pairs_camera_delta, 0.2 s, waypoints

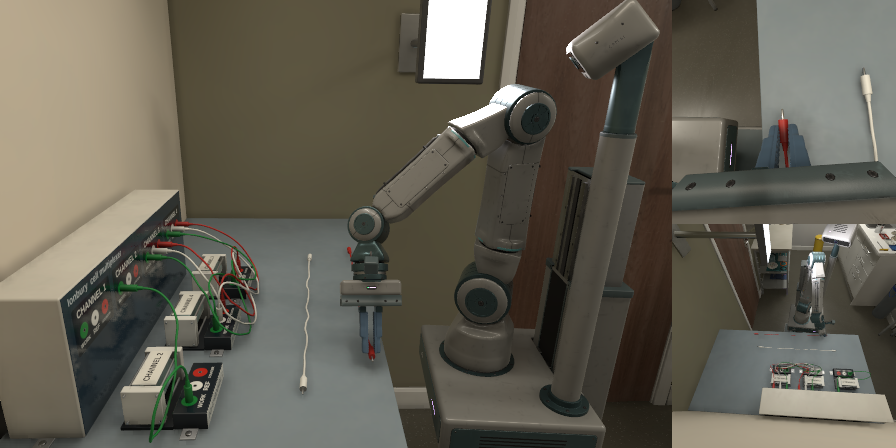R 65 226 874, 1 99 -16, -100 0 -5, 10. Base. Camera 530, 2 -95 -32

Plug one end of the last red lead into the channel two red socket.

position x=-5 y=-18 z=-6 rotation rx=+0.0 ry=-0.1 rz=-0.1 grip=-10 | base forward=+0 left=+0 turn_left=+0.0
